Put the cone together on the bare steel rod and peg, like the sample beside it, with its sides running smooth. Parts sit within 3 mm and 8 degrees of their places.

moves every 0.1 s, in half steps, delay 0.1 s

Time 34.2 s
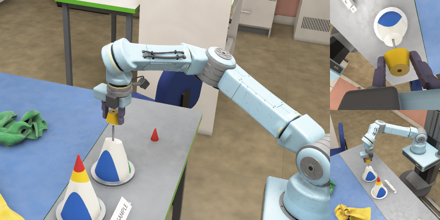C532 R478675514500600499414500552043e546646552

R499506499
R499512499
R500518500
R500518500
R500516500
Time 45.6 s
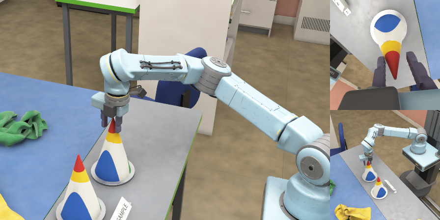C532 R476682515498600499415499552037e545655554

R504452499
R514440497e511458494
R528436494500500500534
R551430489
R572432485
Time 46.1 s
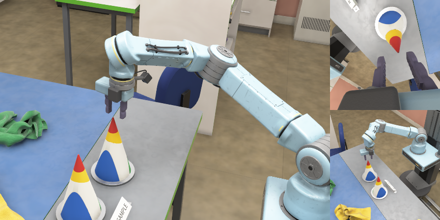C532 R481668514498600499414499552040e547645552

R579452483
R572474485e549472524
R550490490
R524498496
hold
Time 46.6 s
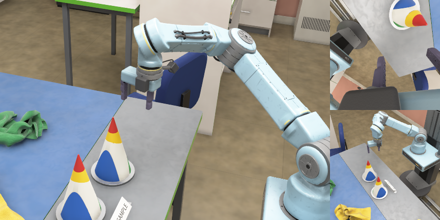C532 R498659510498600499414499552071e560632557

R501500499
R500500500
R500500500499500501500
hold
hold
hold
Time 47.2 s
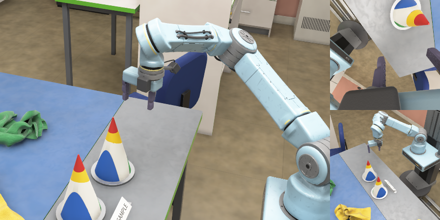C532 R498659510498600499414499552071e561633558

hold
hold
hold
hold
hold
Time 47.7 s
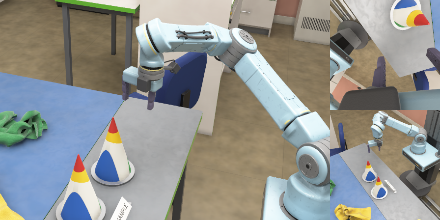C532 R498659510498600499414499552071e561633558

hold
hold
hold
hold
hold
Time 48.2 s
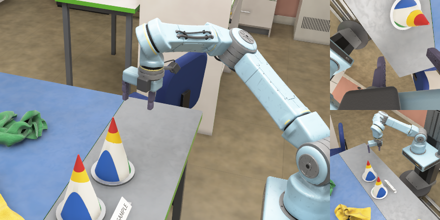C532 R498659510498600499414499552071e561633558

done
